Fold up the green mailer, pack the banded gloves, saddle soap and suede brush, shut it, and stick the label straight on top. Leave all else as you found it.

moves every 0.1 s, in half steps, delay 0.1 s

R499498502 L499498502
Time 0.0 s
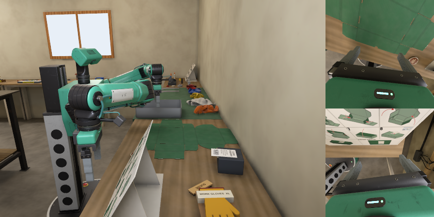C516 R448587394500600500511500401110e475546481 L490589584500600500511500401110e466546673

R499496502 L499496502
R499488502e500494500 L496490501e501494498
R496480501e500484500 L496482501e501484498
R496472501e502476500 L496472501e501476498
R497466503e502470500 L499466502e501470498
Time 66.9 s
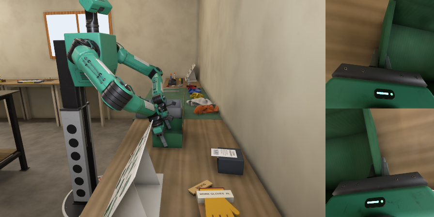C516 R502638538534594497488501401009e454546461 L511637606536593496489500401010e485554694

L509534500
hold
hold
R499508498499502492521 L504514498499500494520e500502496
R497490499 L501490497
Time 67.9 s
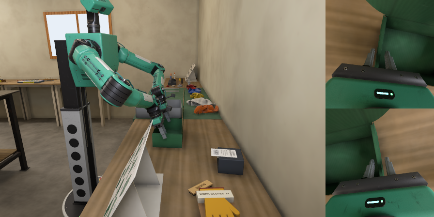C516 R501621538537593496488500401030e453539457 L509620606537593496489500401030e488546697

R506440484471462508533 L493426588486504528540e459434612
R510452483465454511500 L493434610480504535540e437430626
R509454481464452513500 L492436612481504537500
R507456477464450513500 L490436611481504537500
R508458473465450515500 L489440601482504534500
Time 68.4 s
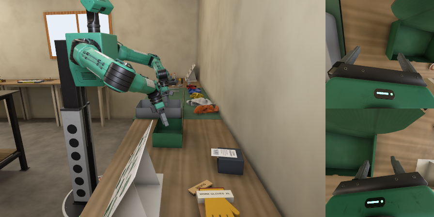C516 R503604533533593485522477405063e458525456 L507599628513598484488485402110e476528724

R510460472467452519500 L494462561487502521500
R514460472466452521500e524450511 L498488520
R516460471466450521500e523450514 L500500500
R515460469468452523500e519452514
R513462470469452524500e516458511 Le505500496
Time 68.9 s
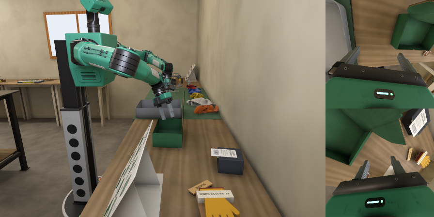C516 R507591525528591468571458443063e464509459 L506590642497597474489474404110e465522736

R514460472468452527500
R514460472469454529500
R518462470472454530500
R520464470472454532500
R520464470473456534500
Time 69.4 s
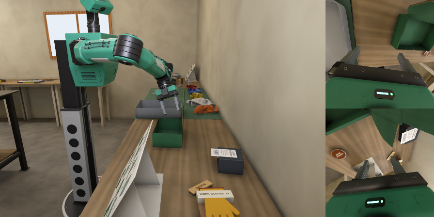C516 R511581518522587455594469487063e466501461 L506590642497597474489474404110e465522736

R520464470471456534500
R521464469472456536500e512460519
R521466469475456537500e514464522
R523468468476458539500e513468520
R525470467476460541500
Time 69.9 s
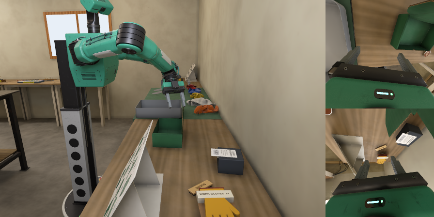C516 R518571508515579440593509535063e470489466 L506590642498597474489474404110e465521736

R525472467477460543500
R525470467478460545500
R525472467479462546500
R528474468481464546500
R529474468481464547500
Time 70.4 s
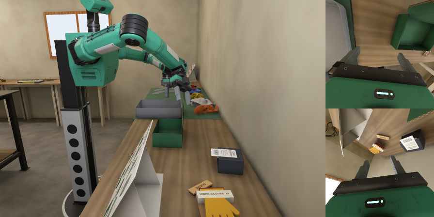C516 R525564500509571430566549557063e472483470 L506591642498597474489474404110e465521736

R531476465482466549500
R531478467482466549500
R531480467483468551500e519486533
R528480470484470548500e519488533
R516486482491482530500e511494521 L498498501
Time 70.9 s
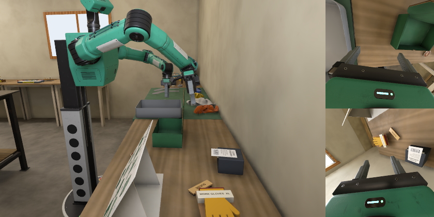C516 R534558491502560420515579560063e476479477 L506591642498597474489474404110e465522736

R503494492
hold
hold
hold
R498500501
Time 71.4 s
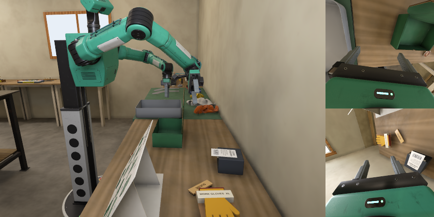C516 R537557489500557418500582557063e476478479 L506590642498597474489474404110e465522736

R496500502 L498500501
R496500500 L496500502
R496500500
hold
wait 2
B501496500
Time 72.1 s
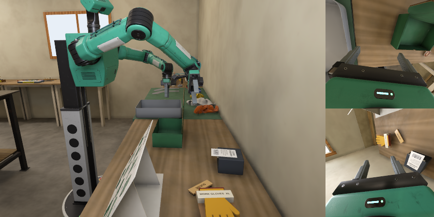C516 R536557489500557418500582557063e477478479 L506591642498597474489474404110e464522737

B504486500
B508471500
L500498489503500501500 B512458501
B515450501
B515447500
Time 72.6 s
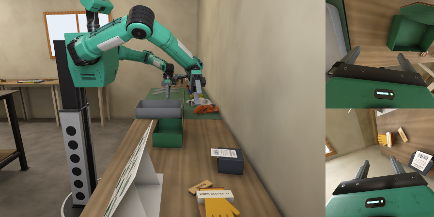C516 R539556479500557418500582557063e479478467 L508591632497597474489474404110e467522725

L497498503 B514449500
B512456500
B509468500
B505483500
hold
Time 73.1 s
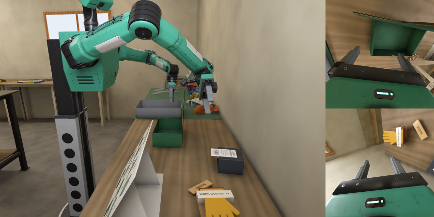C516 R545558450500558418500582558063e485478441 L514590603497597476489475404110e472522698

hold
hold
hold
R499502492500500500500
R499502492
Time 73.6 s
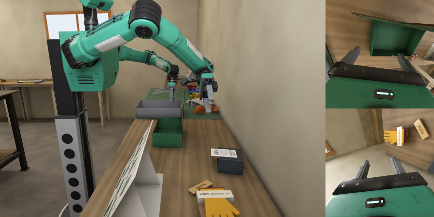C516 R545557452500557418500582557063e485478441 L514591605497597475489475404110e472522699

hold
hold
hold
hold
R495548485
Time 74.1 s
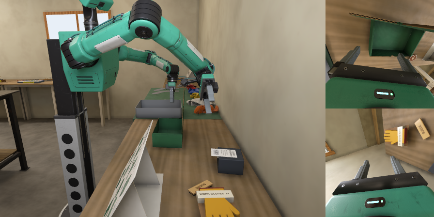C516 R545557451500557418500582557063e485478441 L514591604497597475489475404110e473522698

R495596469
R495614463e512582488
R494612466e507586486
R492612466e503596486
R493608468e502594490
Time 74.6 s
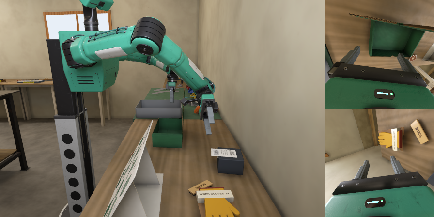C516 R544580444500557418500582557063e487494438 L514591604497597475489475404110e473522698

R492610466e494596492
R494610466e496590502
R494610466e490594502
R496600471e491588508
R494564481
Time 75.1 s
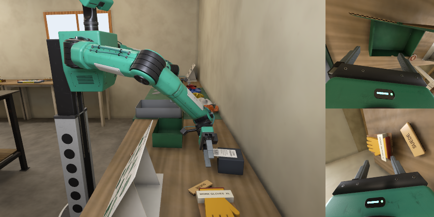C516 R543611435500557418500582557063e485519436 L514591604497597475489475404110e473522698

R498518494
hold
hold
hold
hold
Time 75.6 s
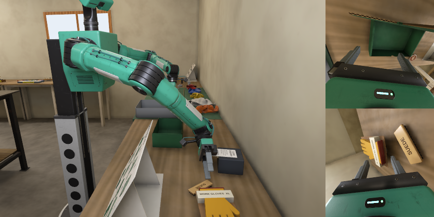C516 R543619432500557418500582557063e485525437 L514591604497597475489475404110e473522698

hold
R499496498
hold
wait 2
R500516474
R501534447
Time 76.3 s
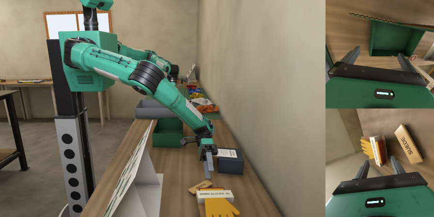C516 R543619432501558418500582558063e485525437 L514591604497597475489475404110e473522698

R501542436
R502538440
R500530454
R500518470e488528497
R498506486e489522496
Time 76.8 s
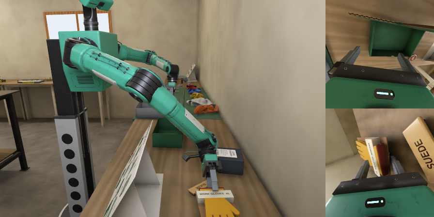C516 R544630417500557418500582557063e481533436 L514591604497597475489475404110e473522698

R496496495500500500460
R498490501500500500460
R498486501500500500460
R498464501500500500460
R497448499504498500490
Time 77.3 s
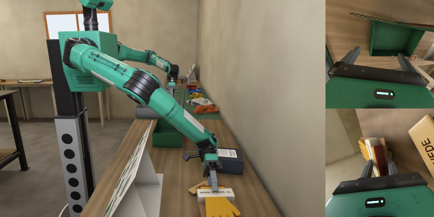C516 R544627416500555417500583555040e480533435 L514591605497597475489475404110e473522698

R499438492507498501490
R498430486507500501490
R499426477504500500490
R497428473503500501490
R497412484503500501490e484448474
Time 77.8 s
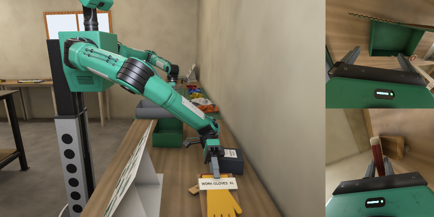C516 R544609411501557418500582557024e476522426 L514591604497597475489475404110e473522698

R498392496503500501490
R498382501500500500490
R497392499500500500490
R498432501
R498476501
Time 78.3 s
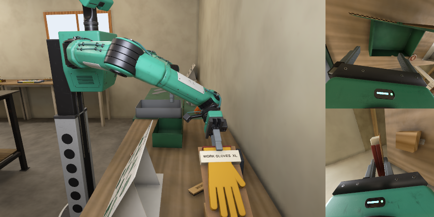C516 R544582410501558419500581558023e469507418 L514591604497597475489475404110e473522698

hold
hold
R498498501497500499500
hold
B499503500
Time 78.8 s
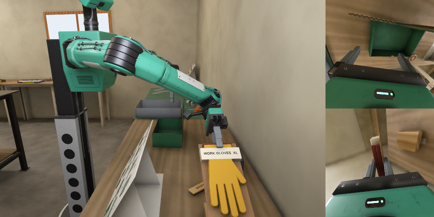C516 R544581410501558418500582558023e469506417 L514591604497597475489475404110e473522698

B496514500
B492529500
B488542500
B486550500
R495492509 B485554500
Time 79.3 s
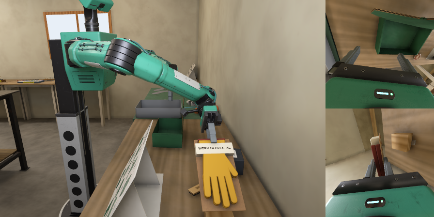C516 R541581424501558418500582558023e466506429 L511591618497597475490475404110e470522710

B485552501
B487545501
B491533500
B495518500
hold
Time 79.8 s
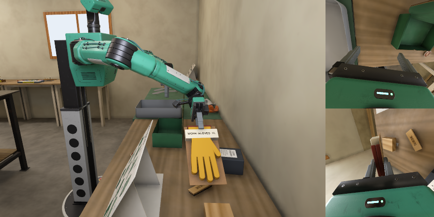C516 R536580450501557418500582557023e461506455 L505591644497597474490474404110e465522736

hold
hold
R497494503
hold
hold
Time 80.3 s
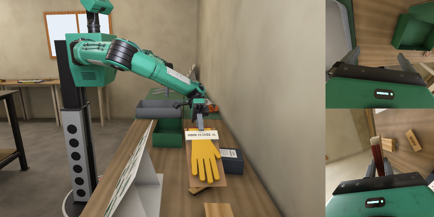C516 R536581448501558418500582558023e461506456 L506591643497597475490475404110e464522737

hold
hold
hold
hold
R481484528511514480500
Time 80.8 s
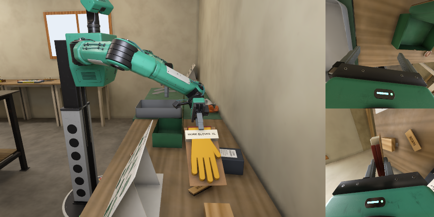C516 R536581449501558418500582558023e461506456 L506591643497597475490475404110e464522737

R465474556525528461500
R461468565529534457500
R460470563530538459500
R462472562531542461500
R462474564530542463500
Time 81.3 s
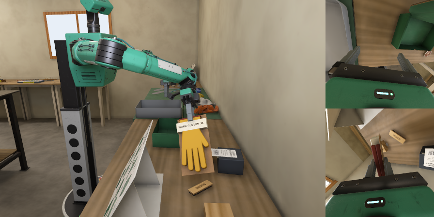C516 R527574465502577437547555569023e451505449 L505591643497597475490475404110e464522737

R463472566531544465500
R463472566531546467500e473498483
R463474566530548469500e476498484
R463474566532548473500e480500489
R464476568532550478500e483502490
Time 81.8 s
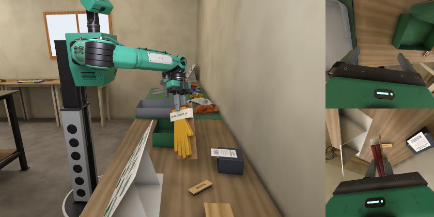C516 R517568483505592461585517550023e443505444 L505591643497597475490475404110e464522737

R464476568533552479500e485502491
R467476569533552481500e483502492
R467478569533554486500e485502491
R465480570533554490500e489502494
R467480571534554492500e489502494
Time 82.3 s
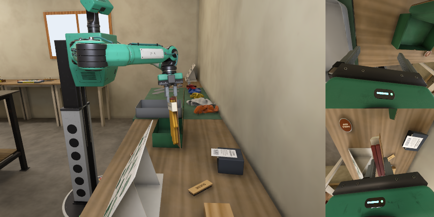C516 R509563499507599485599495509023e438505442 L505591643497597475490475404110e464522737

R470482572534554494500
R470484572536554498500
R471486574536554502500
R473488575535554506500
R476492576534554509500
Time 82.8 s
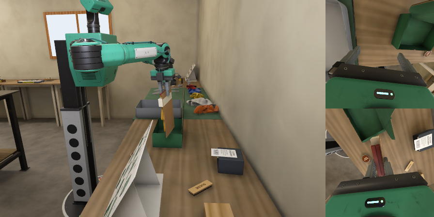C516 R501559518508599514590499457023e434507441 L505591643497597475490475404110e464522737

R479494577535552511500
R481500578535550515500e507508501
R485504576536550517500e511512506
R493512575536550522500e517518508
R499520572536548524500e517526508
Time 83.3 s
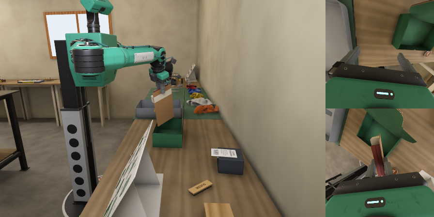C516 R497559539508591541558529424023e435509441 L505591643497597475490475404110e464522737

R508530569535546526500e519532509
R516536563537546530500e520534511
R523544553536544532500e522536515
R529552542534540533500e520542515
R528562534527530528500e517546514
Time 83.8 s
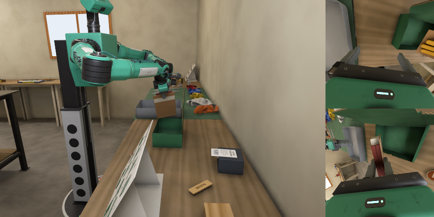C516 R501569556508575566511565425023e440518444 L506591643497597475490475404110e464522737

R524570525519522520500e516548517
R516578517511512510500e517544519
R510586513e518542521
R507588512e516544521
R505584511e517542523
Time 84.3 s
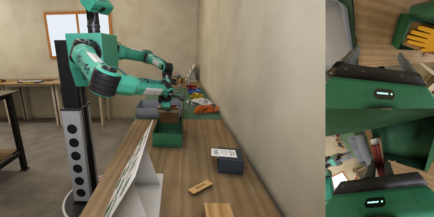C516 R507591561508567573492574433023e445529449 L506591643497597475490475404110e464522737

R503564512e512534519
R499540513e511522515
R497516508e507514510
R496504502500500500540e503504503
R498504501496500500540
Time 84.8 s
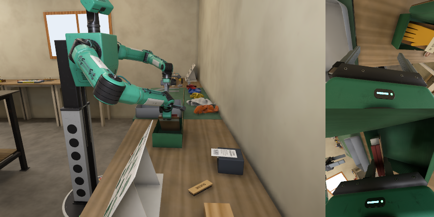C516 R507603564509567574492575434029e447537453 L505591643497597475490475404110e464522737

R501506506492500501540
R501504508490500502540
R499508507487500501540
R496528500483500501519
R496548491481500502500
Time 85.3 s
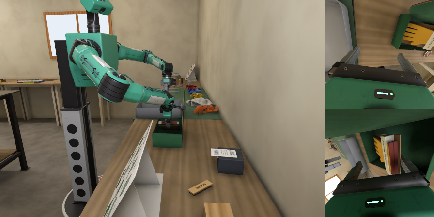C516 R508606565508573568492568427108e451536455 L506591643497597475490475404110e464522737

R496558486479500502500
R496558486476500504500e527504523
R496554491471500504500e538500532
R499550494468500503500e542500536
R498546496467500504500
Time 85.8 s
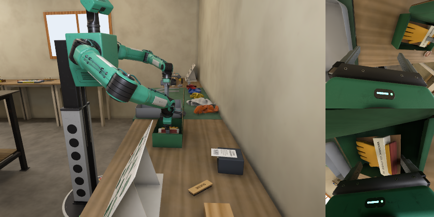C516 R507622562505587549490549414108e458537461 L506591643497597475490475404110e464522737

R498544494467500504500
R498536494471500504500
R498526494477500501500
R498522494478500501500
R497520493481500502500
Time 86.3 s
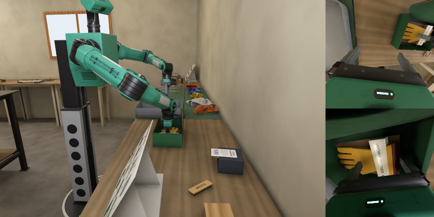C516 R507633561503597524489524404108e467539471 L506591643497597475490475404110e464522737

R498498494488500503500
R498476494
R497478497
R497490497
hold
